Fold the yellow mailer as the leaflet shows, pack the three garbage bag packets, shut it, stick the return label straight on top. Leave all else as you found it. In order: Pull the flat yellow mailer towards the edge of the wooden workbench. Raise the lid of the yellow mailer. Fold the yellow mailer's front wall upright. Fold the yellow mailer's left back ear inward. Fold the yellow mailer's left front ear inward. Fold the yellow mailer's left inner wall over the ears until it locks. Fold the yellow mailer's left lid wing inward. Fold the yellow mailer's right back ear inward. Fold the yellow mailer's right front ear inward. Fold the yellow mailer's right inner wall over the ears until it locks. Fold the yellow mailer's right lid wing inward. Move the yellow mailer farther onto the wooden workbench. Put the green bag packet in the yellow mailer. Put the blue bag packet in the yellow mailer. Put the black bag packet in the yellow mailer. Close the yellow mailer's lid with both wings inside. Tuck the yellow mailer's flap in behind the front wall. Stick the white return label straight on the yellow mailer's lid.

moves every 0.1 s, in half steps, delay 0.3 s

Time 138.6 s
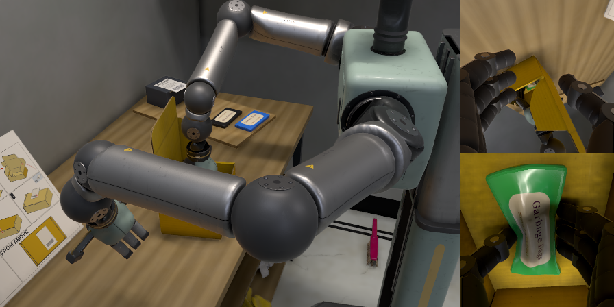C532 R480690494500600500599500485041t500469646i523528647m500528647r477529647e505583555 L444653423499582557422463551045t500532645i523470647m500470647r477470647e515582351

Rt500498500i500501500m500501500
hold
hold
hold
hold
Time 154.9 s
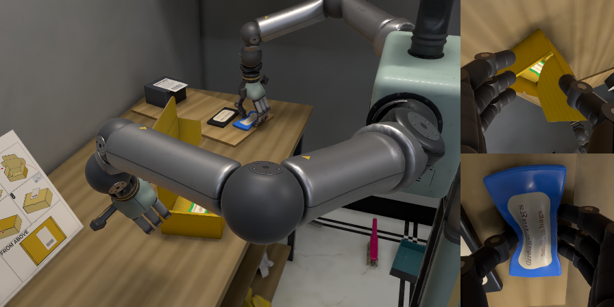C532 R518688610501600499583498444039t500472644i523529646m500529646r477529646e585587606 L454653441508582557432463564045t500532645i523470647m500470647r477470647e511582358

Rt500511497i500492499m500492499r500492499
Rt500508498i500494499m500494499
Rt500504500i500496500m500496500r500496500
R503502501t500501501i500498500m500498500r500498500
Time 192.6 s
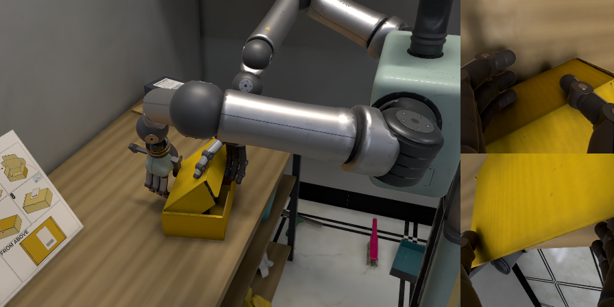C532 R491662487467587463559550563123t500428644i523567647m500568647r477568646e549571575 L456681505504594535547467582046t500533645i523470647m500470647r477470646e489582420

R506516499525498479500t500512504
R513518502525498479500i500495501 Lt500501501
R522516499520498486500e483482447
R531514498512498493500t500506502i500495501e492490470
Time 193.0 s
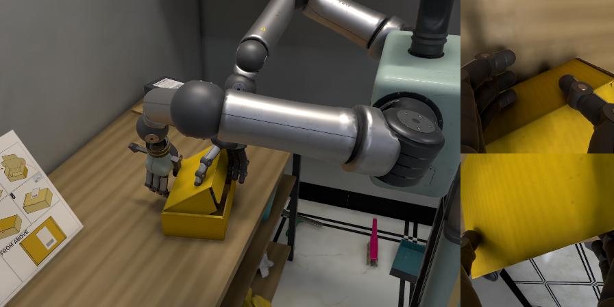C532 R492665486477594474564535568121t500430644i523571646m500568647r477568646e544568566 L456681505504593535547467582045t500532644i523470647m500470647r477470646e489582419

R531516498507498496500t500504501
R527522498t500502500i500499500
R518528499t500500499i500502500 L501498502t500499500
R512532500t500499499
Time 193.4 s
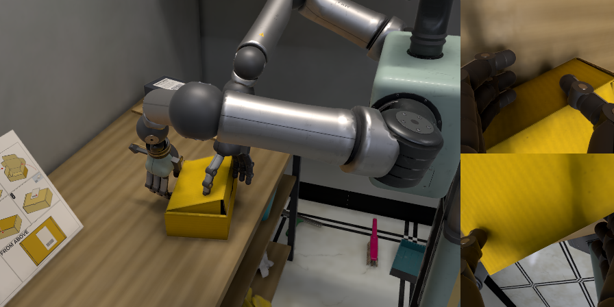C532 R497668486485597483566523571114t500436647i523566647m500568647r477568646e541566557 L456682505504593535547467582045t500533645i523470647m500470647r477470646e489582419

R507534500t500498499
R504534500t500497499
R502520499t500497500
R503510501t500498500
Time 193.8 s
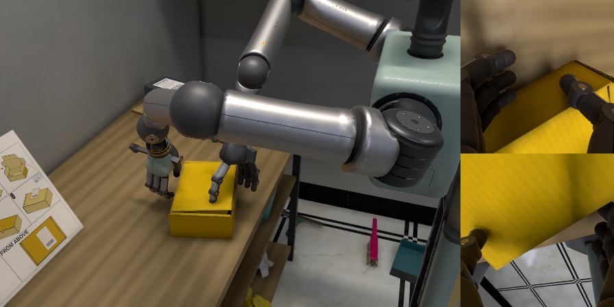C532 R500675486485598484566521572115t500435646i523568647m500568647r477568646e540569557 L456682505504593535547467582045t500533645i523470647m500470647r477470646e489582420

R503506501
R502504499502500496500
R502504499t500501501
hold
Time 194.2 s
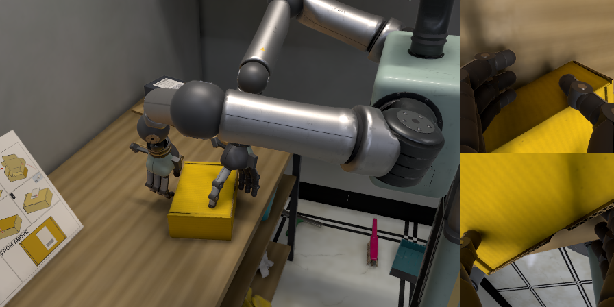C532 R500678486484597484566523572120t500430645i523568647m500568647r477568646e539571557 L456681505504593535547467582045t500533645i523470647m500470647r477470646e489582420

Rt500502501
hold
R503498501t500503501m500499500r500498500 L501494497
R511458503500498500500t500506500i500496499m500495500r500495500 L491460477500496500500
R520410511496494505500t500510500i500493499m500492500r500492500 L481422455500490500500
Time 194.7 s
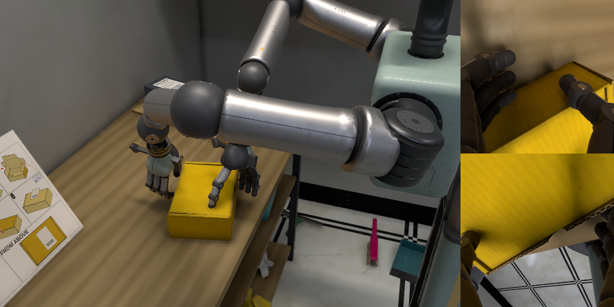C532 R500678486485597483566523572122t500429644i523568647m500568647r477568646e539572557 L456681505504594535547467582045t500533645i523470647m500470647r477470646e489582420

R518402540494502513500t500511500i500491500m500490500r500490500 L485416451499472498500
R510424573494512517500t500509500i500490500m500490500r500489500e566460579 L497438455500452496500
R492462599496522521500t500507500i500489500m500489500r500489500e565488585 L504464467499442494500
R479492616497528523500t500506500i500488500m500489500r500488500e563510586 L504480475499438494500
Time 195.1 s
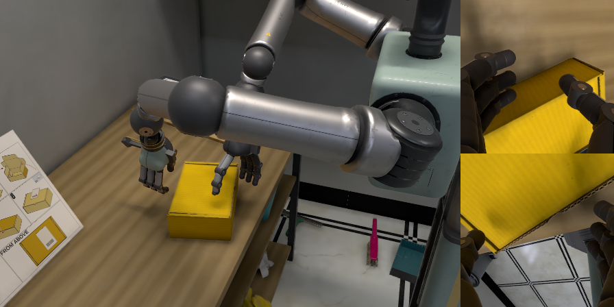C532 R502666488482596481564526572108t500436645i523562647m500562647r477562647e543566561 L453671499502593536542467585045t500533645i523470647m500470647r477470646e490577414

R474508623495532524500t500506500i500489500m500488500r500488500e565526585 L504490479499436494500
R474506623496534525500t500507500i500489500m500488500r500488500e568528578 L506490478499436494500
R478506621498532524500t500508500i500488500m500488500r500489500e569534571 L510488478499436494500
R478502619498532524500t500509500i500488500m500489500r500489500e570536566 L510488478500436493500
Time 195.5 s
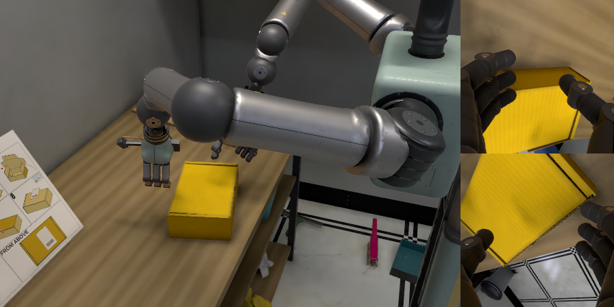C532 R500659507466592482569537562090t500443645i523551647m500551647r477550646e557562580 L453664492492594534506466594045t500533645i523470647m500470647r477470646e492574404

R478504619498532524500t500510500i500488500m500489500r500488500e568542558 L509490479500436493500
R476506618498532524500t500510500i500488500m500488500r500488500e567546552 L509490479499436494500
R475506621498534524500t500510500i500488500m500488500r500488500e564546544 L509490479499436494500
R475506621496534525500t500510500i500488500m500489500r500490500 L506490478499436494500
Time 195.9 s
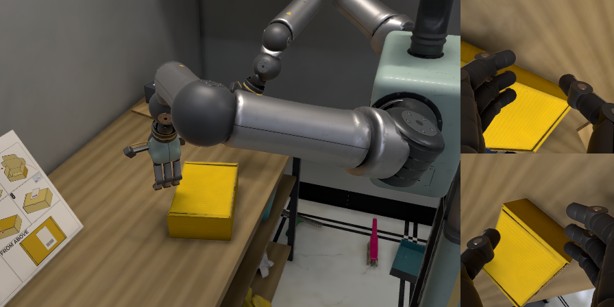C532 R493660537444582491574554540066t500452645i523536647m500535647r477535647e573569596 L454662487480594527455467583045t500533645i523470647m500470647r477470646e492573400

R476506618496532525500t500511500i500495500m500495500r500495500e562564536 L506490478499436494500e500490523
R476506618498532524500t500512500i500496500m500496500r500496500e555562528 L506488478499436494500e501486525
R476504618499532526500t500512500i500498500r500498500e542546517 L508488477499436494500e504476528
R474504619499534526500t500506500i500499500r500499500 L506490478500438496500e509468532
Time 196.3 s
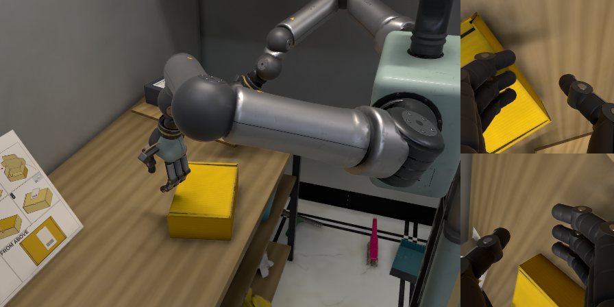C532 R487662564430571505570568520042t500463645i523522647m500522647r477522647e588579606 L455660482474595515420470552045t500533645i523470647m500470647r477470646e492572402

R473504617496534525500t500508498i500495499m500495499r500495499 L505494485501460497500e507476524
R474504614496532525500t500502500i500499500m500499500r500499500
R474504614499532526500t500504500e502540503 L501498497499498498500
R473504617499532526500t500508498i500497499m500497499r500497499e494542501
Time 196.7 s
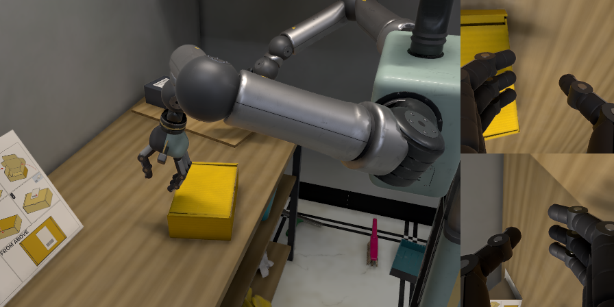C532 R481663591421557523559581502028t500474645i523520647m500520647r477519647e599590611 L457658477473596503404473511045t500533645i523470647m500470647r477470646e494567407

R472504615496532525500t500501500i500501500m500501500r500502500e478532499 L501498497500500500500
R467506611498532524500t500501500i500501500m500501500r500501500e457526490
R455526598499524519500r500503501e435528484
R442544575500514512500 L501500497
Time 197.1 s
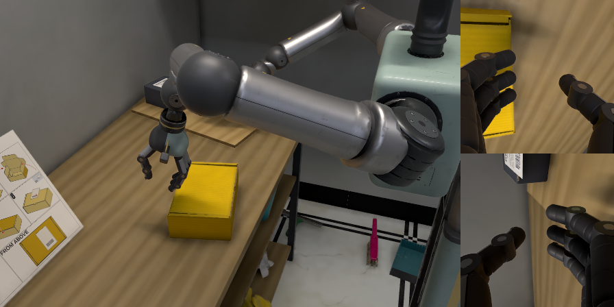C532 R475664614420545539544589489022t500478645i523518646m500518647r477517646e601598612 L457657477474597502404474509045t500533645i523470647m500470647r477470646e494566409

R457534538499506505500
R482512508
hold
hold
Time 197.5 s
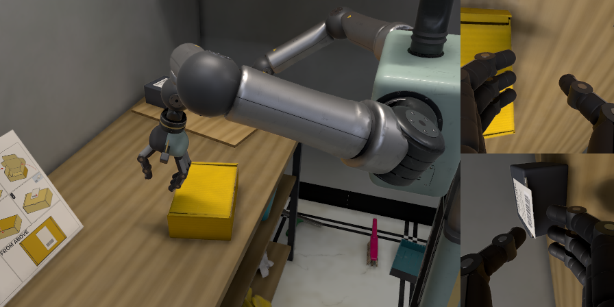C532 R465671638423535553529594481022t500479645i523518646m500518646r477519647e589604609 L457658477474597502404474508045t500533645i523470647m500470647r477470646e494566408

hold
hold
hold
R499496494 L500500496
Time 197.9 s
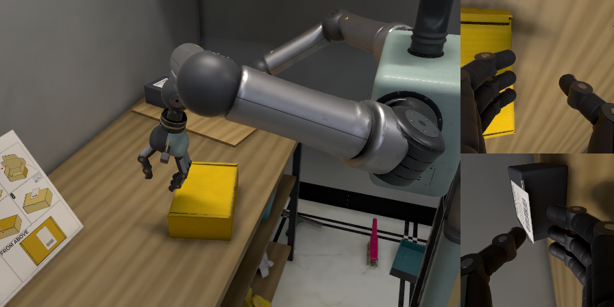C532 R464672639423534553528594480022t500479645i523519646m500518646r477519647e587605608 L457657477474597502404474509045t500533645i523470647m500470647r477470646e494566408

hold
hold
hold
R485498506
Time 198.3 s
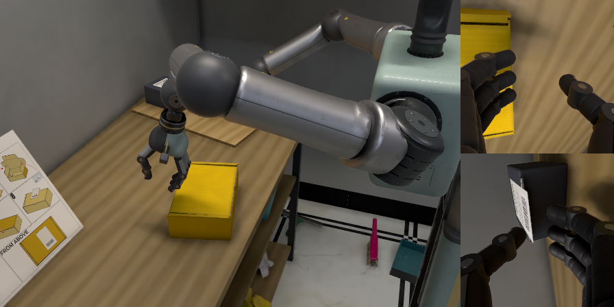C532 R463672638423535553528594480022t500479645i523519646m500518646r477519647e587605608 L456658477474597502404474509045t500533645i523470647m500470647r477470646e494566408

R470500512
R464502514
R468502516
R475500512
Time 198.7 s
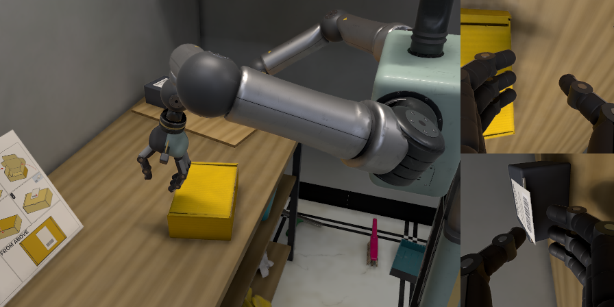C532 R461672639423534553528594480022t500479645i523519646m500518646r477519647e585605607 L457658477474597502404474509045t500533645i523470647m500470647r477470646e494566408

R483498510
R485498511
R484500509
hold
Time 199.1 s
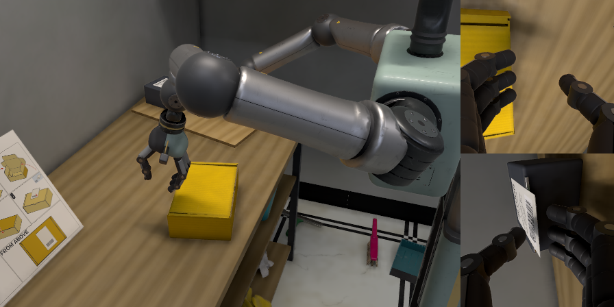C532 R454673643423535553528594480022t500479645i523519646m500518646r477519647e579607605 L456658477474597502404474509045t500533645i523470647m500470647r477470646e494566408

hold
hold
hold
R501498497
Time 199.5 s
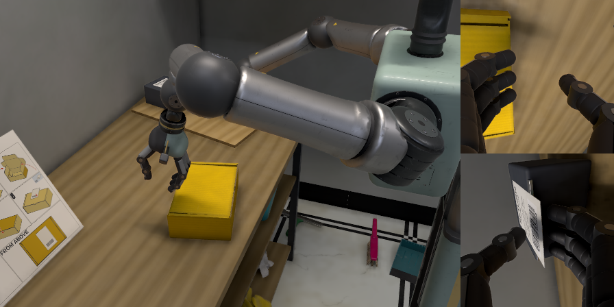C532 R451673645423535553528594480022t500479645i523519646m500518646r477519647e576609603 L456658477474597502404474509045t500533645i523470647m500470647r477470646e494566408

hold
Rt500503500i500497500m500497500r500496500
Rt500504500i500496500m500495500r500495500
Rt500504500i500496500r500494500
Rt500504500i500496500m500495500r500494500
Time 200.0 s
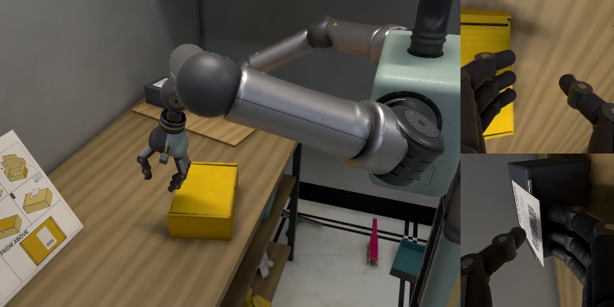C532 R451673645423535553528594480022t500479645i523519646m500518646r477519647e575609603 L456658477474597502404474509045t500533645i523470647m500470647r477470646e494566408

Rt500504500i500496500m500495500r500494500
Rt500504500i500496500m500495500r500494500
Rt500504500i500496500m500495500r500494499
Rt500504500i500495500m500495500r500494499
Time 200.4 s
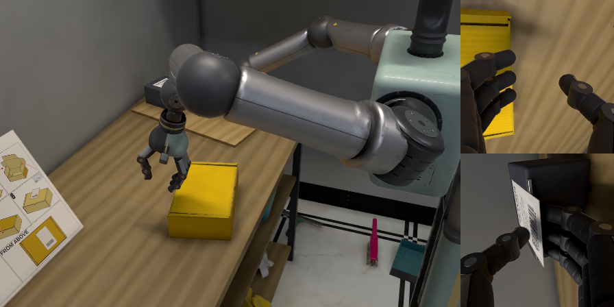C532 R451673645423535553528594480012t500483645i523514646m500513647r477513647e575609603 L456658477474597502404474509045t500533645i523470647m500470647r477470646e494566408

Rt500504500i500495500m500495500r500496500
Rt500504500i500495500m500496500
Rt500504500i500496500
Rt500501500i500500499
